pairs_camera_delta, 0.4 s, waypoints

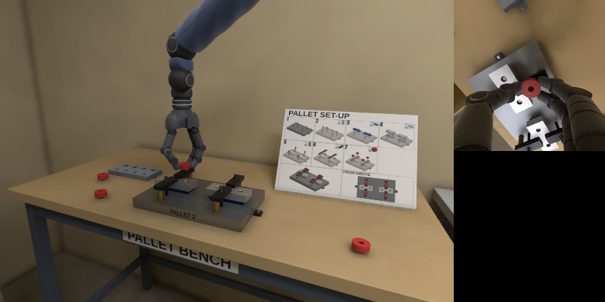R -141 39 906, -2 97 26, 82 -14 55, 28, tips 0 -25 176, 15 25 178, -15 26 178. Base. Camera 1239, 1 -97 -26

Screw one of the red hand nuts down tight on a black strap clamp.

position x=-1 y=-1 z=+1 rotation rx=-0.7 ry=+40.6 rz=+11.1 grip=-15 thumb thumb_x=+0 thumb_y=+15 thumb_z=-5 index index_x=+0 index_y=-13 index_z=-4 middle middle_x=+0 middle_y=-11 middle_z=-3 | base forward=+0 left=+0 turn_left=+0.0
